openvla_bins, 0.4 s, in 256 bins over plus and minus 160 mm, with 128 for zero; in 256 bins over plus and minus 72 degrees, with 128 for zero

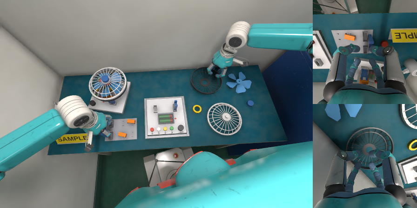R 290 -161 705, 1 38 92, -96 26 -10, 30, tips 0 -22 123, 21 0 123, 0 21 123, -21 0 123. L -218 99 593, 2 36 93, -68 69 -25, 35, tips 0 24 123, 24 0 124, 0 -24 123, -24 0 123. Base. Camera 694, -2 -38 -93

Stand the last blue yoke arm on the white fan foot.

128 128 128 128 128 128 61 128 128 128 128 128 128 128 128 128 128 128 128 117 134 133 128 127 128 71 128 128 128 128 128 128 128 128 128 128 128 128 128 128 128
